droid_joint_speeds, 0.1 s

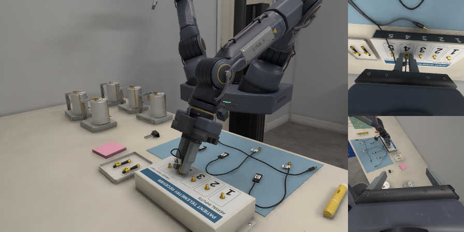R joints -20 -24 -8 107 0 52 121, 388 -205 470, 68 43 -59, 71 -58 40, 110. L joints 17 59 22 68 -50 35 10, 696 232 57, 44 -10 -89, 20 98 -1, 14. Torso joints 520. Camera 1085 553 346, -72 -62 -32, -65 76 -4

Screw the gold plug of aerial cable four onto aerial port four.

[0.00, 0.00, 0.00, 0.01, 0.00, -0.01, 0.00, 0.00, -0.63, 0.23, -0.56, -0.49, -0.01, 0.78, 2.07, 0.87, 0.002]
